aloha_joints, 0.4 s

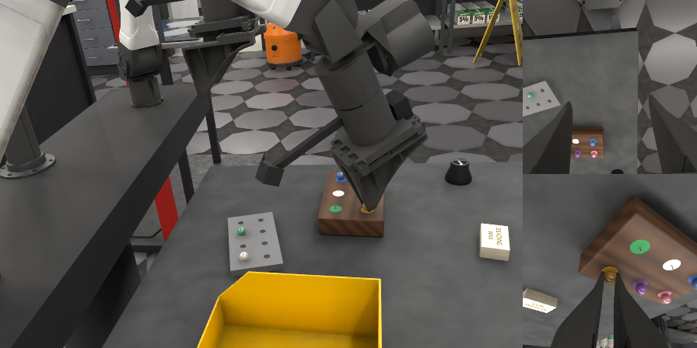R joints 21 37 88 32 86 -1, 496 -116 42, 35 22 -91, -41 91 6, 11. L joints 46 16 88 72 91 43, 269 44 167, 7 -4 -100, 5 100 -3, 75. Camera 452 -651 363, -15 88 -45, 99 11 -10
[0.806, 0.276, 1.537, 1.257, 1.592, 0.758, 1.00, 0.375, 0.641, 1.530, 0.552, 1.498, -0.018, 0.15]

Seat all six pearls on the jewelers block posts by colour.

[0.806, 0.276, 1.537, 1.257, 1.592, 0.758, 1.00, 0.376, 0.641, 1.529, 0.552, 1.488, -0.017, 0.29]
